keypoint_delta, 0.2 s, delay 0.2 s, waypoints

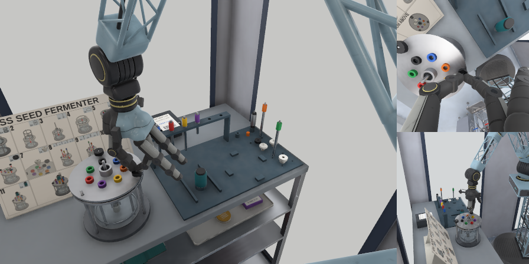R -170 477 528, -1 100 -1, 98 0 -19, 0, tips 0 -10 176, 30 120 161, 0 10 178, -30 122 159. Camera 690, -1 58 82, 100 1 0

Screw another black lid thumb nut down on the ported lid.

R499494502498499488505499513t500501500i500502498m500497500r500500500
